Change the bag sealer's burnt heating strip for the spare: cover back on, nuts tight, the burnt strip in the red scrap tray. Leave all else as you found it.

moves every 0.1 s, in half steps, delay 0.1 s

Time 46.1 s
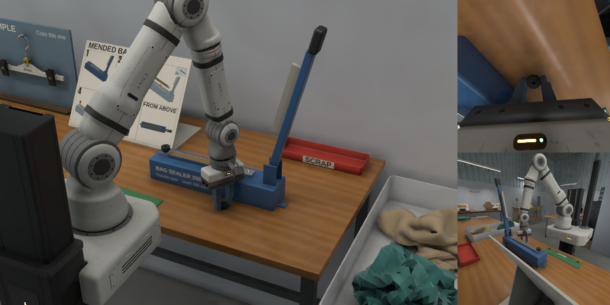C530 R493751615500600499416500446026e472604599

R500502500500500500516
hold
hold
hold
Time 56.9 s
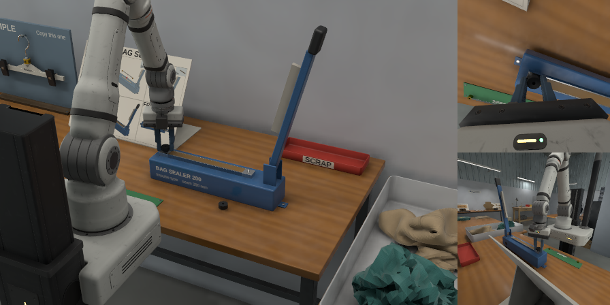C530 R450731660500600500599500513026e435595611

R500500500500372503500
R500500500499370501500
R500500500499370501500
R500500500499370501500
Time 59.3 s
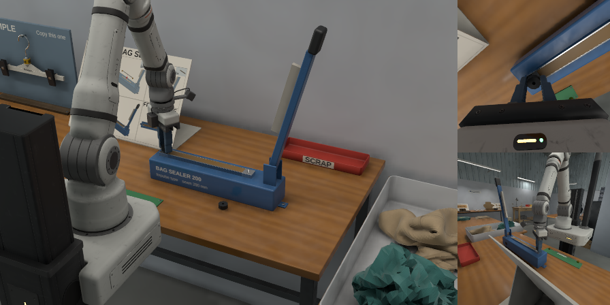C530 R450730660500600500571500430026e435595611

hold
R500496500500494500500
hold
hold
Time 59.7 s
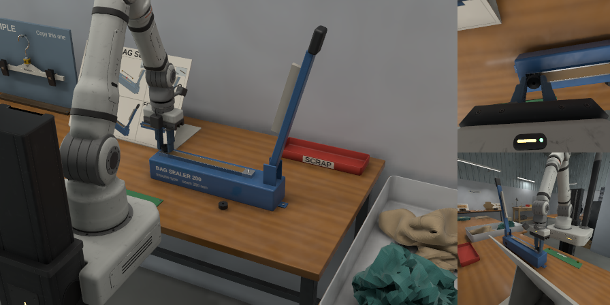C530 R450730660500600500586500450026e435595611

R500496500500502500510
R500498500500512500507
R500498500500552500500
R499498499500594500500
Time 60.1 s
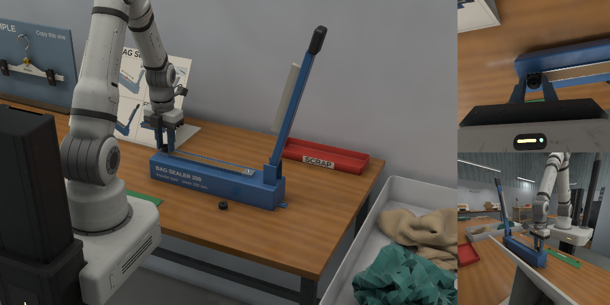C530 R450730661500600500579500438033e435595611

R499500499501620499500
R499500499500628497500
R500500500499630499500
R500500500500630500500
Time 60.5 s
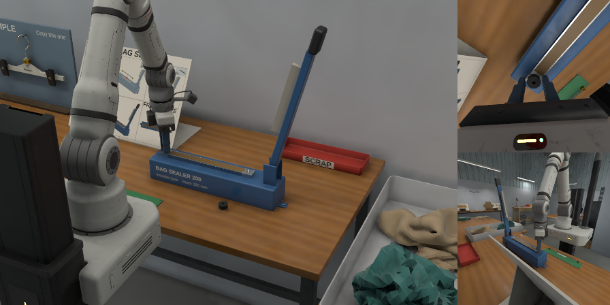C530 R450730660500600500516500401033e435595611

R501500499500628500500
R501500499500628497500
R500500500499628499500
R500500500500630500500
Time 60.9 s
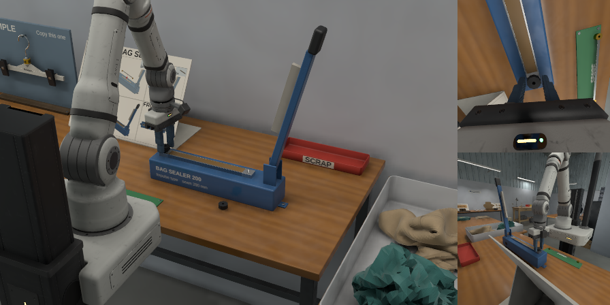C530 R450730660500600500433500426033e435595611

R500500500500630500500
R500500500500630497500
R500500500500628497500
R500498500500628500500
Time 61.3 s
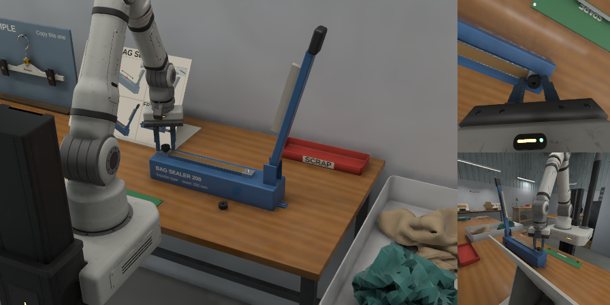C530 R450730661501600500402501518033e435595611

R499498499500630500500
R500500500500630500500
R500500500500628497500
R500500500500628497500
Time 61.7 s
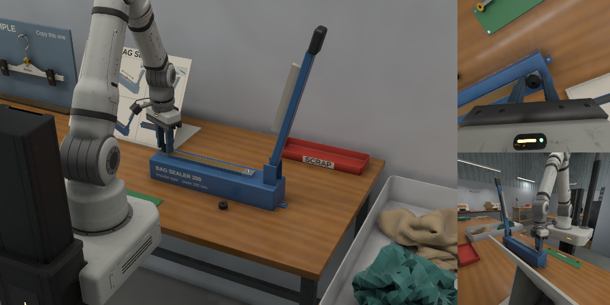C530 R450730660500600500452500588033e435595611

R499500499500630500500
R500500500500630500500
R501500499500630500500
R500498500500628497500
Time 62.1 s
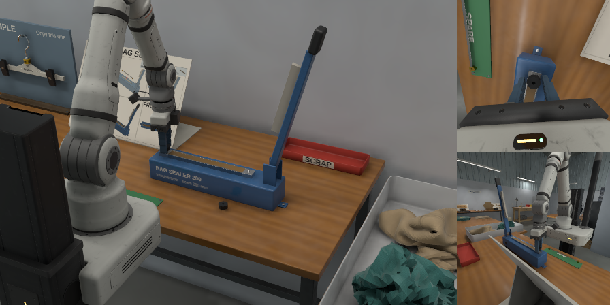C530 R450730660500600500539500592033e435595611

R500498500500628497500
R500498500501628499500
R500500500501630499500
R500500500500622500500
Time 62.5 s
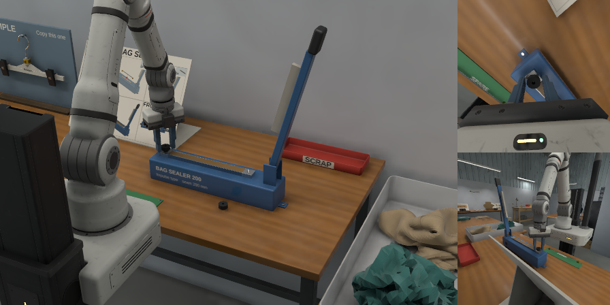C530 R450730660500600500596500527033e435595611

R500500500500580500500
R500500500
hold
hold
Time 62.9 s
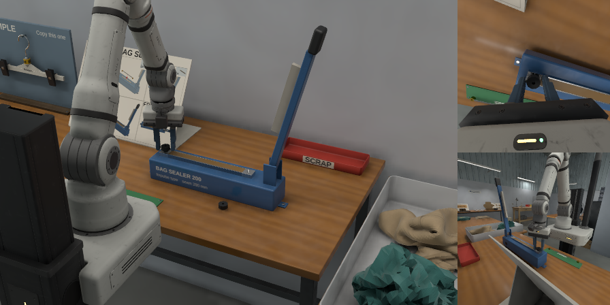C530 R450730660500600500600500492033e435595611

R500500500500500500500
hold
R500500500500500500484
hold
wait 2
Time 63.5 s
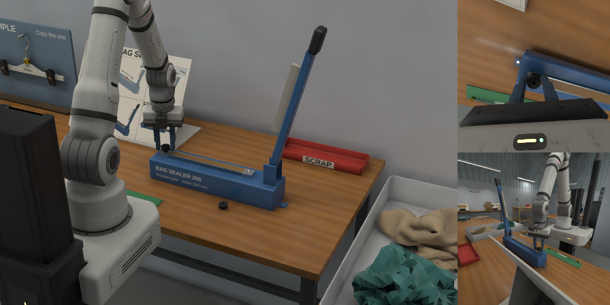C530 R450730660500600500600500492026e435595611

hold
hold
R500500500500474500500
R500500500500426500490
R500500500499388501500
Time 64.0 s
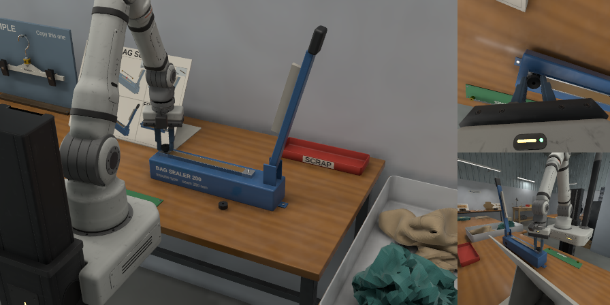C530 R450730660500600500600500504025e435595611

R500500500499372501500
R500500500499370501500
R500500500499370501500
R500500500499372501500
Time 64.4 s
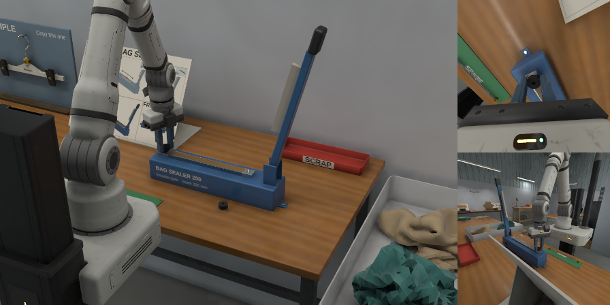C530 R450730660501600500561499579025e435595611

R500500500499372501500
R500500500497370503500
R500500500497370503500
R500500500499370501500
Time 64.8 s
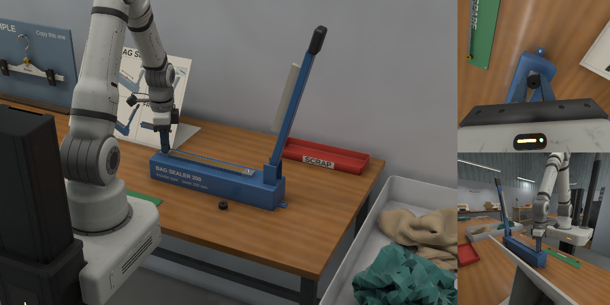C530 R450730660500600500476500597025e435595611

R500500500500370500500
R500500500500370503500
R500500500500372503500
R500500500500372503500
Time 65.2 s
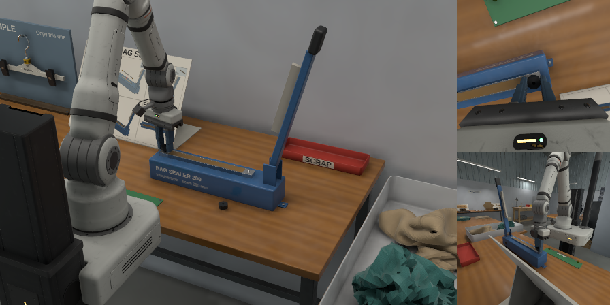C530 R450730660500600500409500542025e435595611

R500500500501370501500
R500500500500370503500
R500500500499372501500
R500500500499372501500
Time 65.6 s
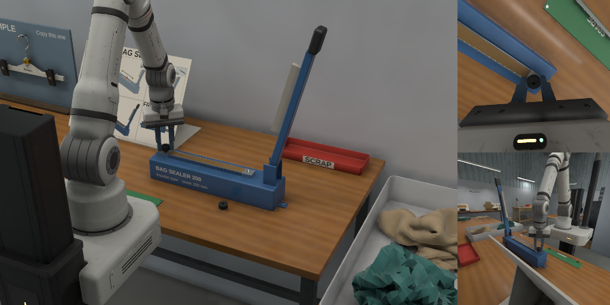C530 R450730660500600500411500455024e435595611

R500500500499370501500
R500500500500370503500
R500500500500370503500
R500500500499370501500
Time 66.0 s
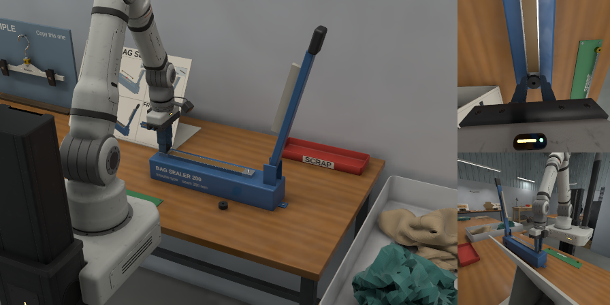C530 R450730660500600500479500402024e435595611

R500500500499370501500
R500500500499372501500
R500500500499372501500
R500502500500398503500
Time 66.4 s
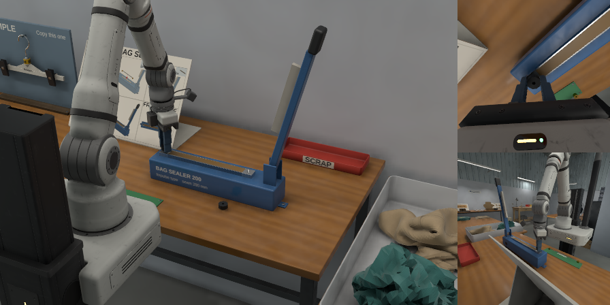C530 R450730660500600500563500422024e435595611

R500502500499444501500
hold
hold
R500500500500500500500
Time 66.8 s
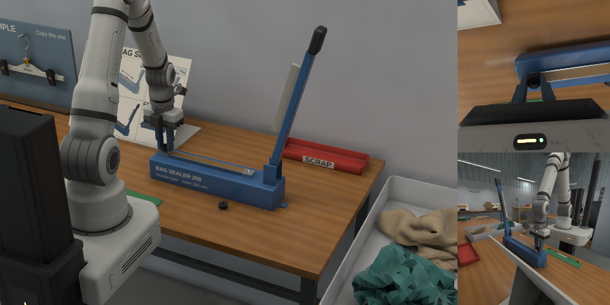C530 R450730660501600500587499450024e435595611

hold
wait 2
R500500500500502500510
R500502500500512500509
R500502500500552500500
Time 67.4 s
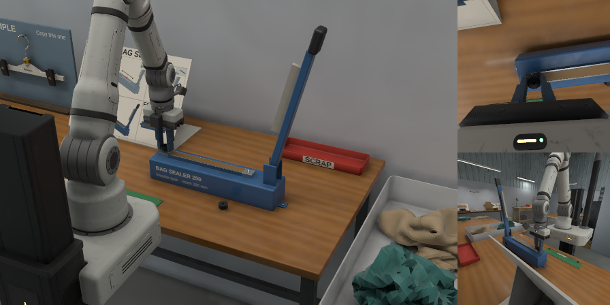C530 R450730660501600500586499449029e435595611

R500500500500594500500
R500498500500620500500
R500498500501628499500
R500500500500630497500
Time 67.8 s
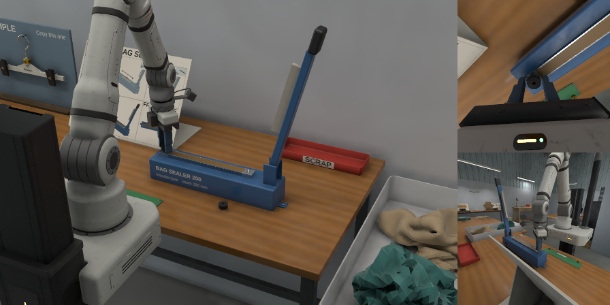C530 R450730661500600500527500404033e435595611

R499500499499630499500
R499500499499628499500
R500500500501628499500
R500500500500628497500
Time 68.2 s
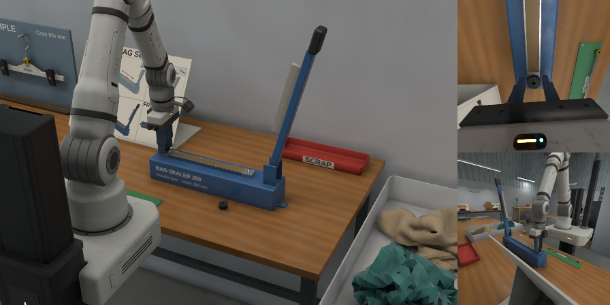C530 R450730660500600500442500418033e435595611

R500500500500630497500
R500500500499628499500
R500500500501628499500
R501498499501628499500
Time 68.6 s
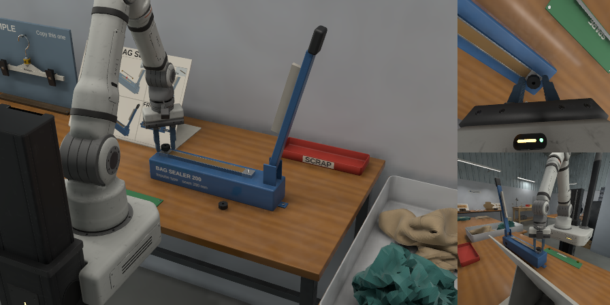C530 R450730660500600500400500494033e435595611

R500498500501630499500
R500500500500630500500
R500500500500628500500
R500500500499628499500
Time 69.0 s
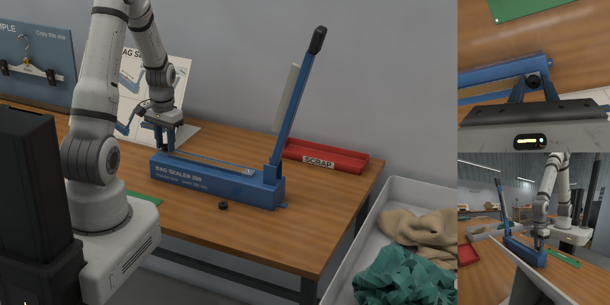C530 R450730660500600500433500574033e435595611

R499500499500628497500
R500500500500630497500
R500500500501630499500
R500498500501628499500
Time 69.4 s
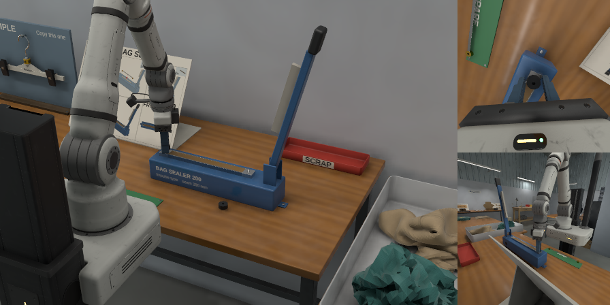C530 R450730660501600500505500600033e435595611

R500500500500628500500
R500500500500628500500
R501500499500630497500
R500498500500628497500
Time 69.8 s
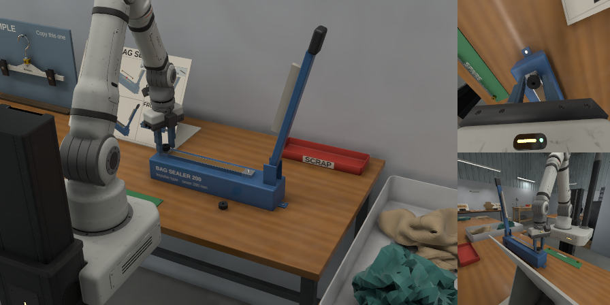C530 R450730660500600500587500549033e435595611

R499498499500620497500
R500500500500580500500
R500500500500534500500
R500500500
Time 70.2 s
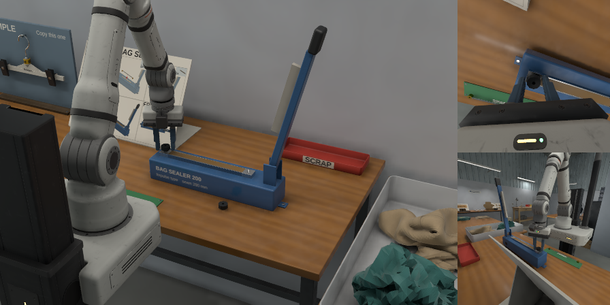C530 R450730660500600500600500494033e435595611

hold
hold
R500500500500500500484
hold
hold
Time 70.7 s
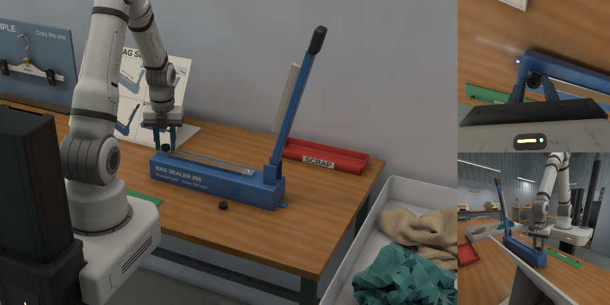C530 R450730660500600500600500493027e435595611

hold
hold
hold
R500500500500472500500
R500500500500424500500
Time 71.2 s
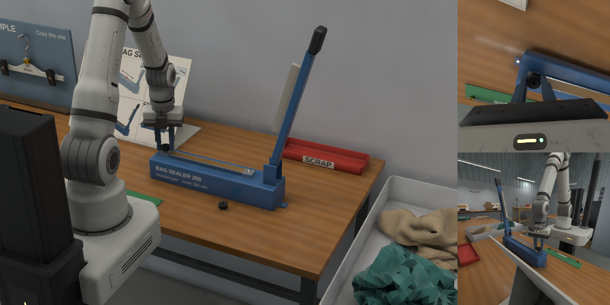C530 R450730660500600500600500499026e435595611

R500500500501388501500
R500500500500374503500
R500500500500372503500
R500500500500370503500
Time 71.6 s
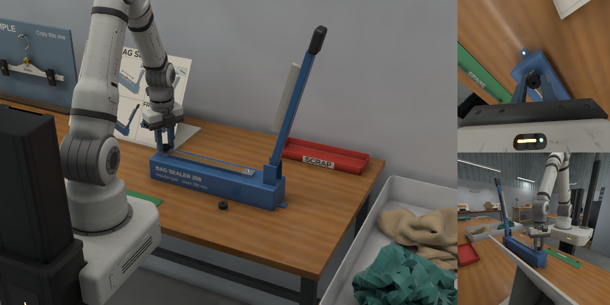C530 R450730660501600500569499573026e435595611

R500500500500372503500
R500500500499372501500
R500500500499372501500
R500500500499370501500
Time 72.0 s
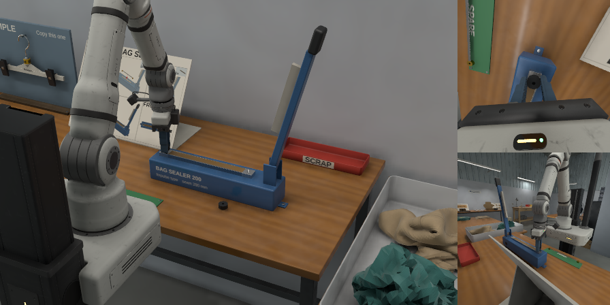C530 R450730660500600501487499599026e435595611

R500498500499370501500
R500498500499370501500
R500498500499372501500
R500498500499372501500
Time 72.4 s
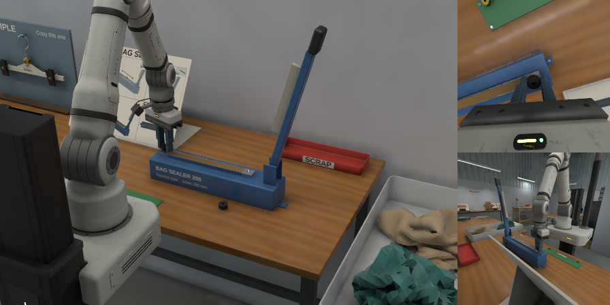C530 R450730660500600500414500551026e435595611

R500498500499370501500
R500498500499370501500
R500498500499372501500
R500498500500372503500
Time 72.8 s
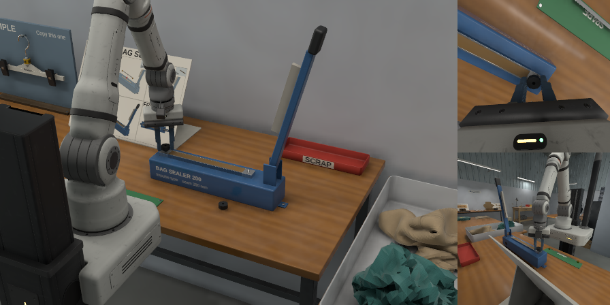C530 R450730660501600500406500465026e435595611

R500498500500370503500
R500498500500370503500
R500498500500372503500
R500498500500372503500
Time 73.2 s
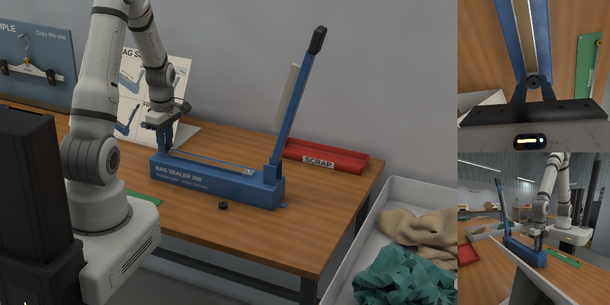C530 R450730660500600500469500405026e435595611

R500498500499372501500
R500498500499370501500
R500498500499370501500
R500498500499370501500
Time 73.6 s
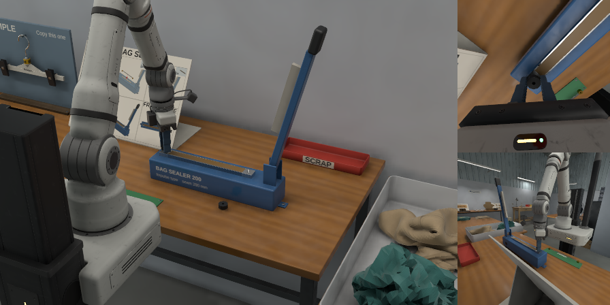C530 R450730660500600500555500416026e435595611

R500498500499398501500
R500498500499446501500
hold
R500498500500498500500
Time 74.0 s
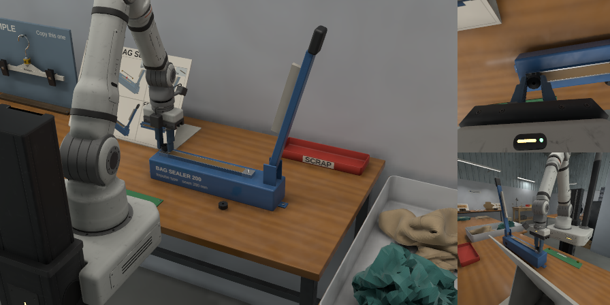C530 R450730660500600500586500450026e435595611

hold
R500498500500500500510
R500498500500502500507
R500498500500510500500
R499500499500550500500
